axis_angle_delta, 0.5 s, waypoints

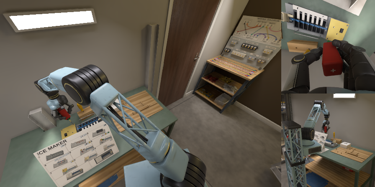R 641 629 246, -3 6 -100, -54 84 6, 36, tips 0 -26 176, 30 20 177, 0 34 179, -30 20 177. Base. Camera 20 183 928, 71 -17 -69, -24 -97 0

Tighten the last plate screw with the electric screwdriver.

position: 0.0 0.0 -0.5; rotation: -0.23 0.34 -0.91 1.2; gripper: 2.1; thumb: 0.0 1.2 -0.4; index: 0.0 -0.1 0.0; middle: 0.0 -2.0 -0.5; ring: 0.0 0.1 0.0
base: 0.0 0.0 0.0
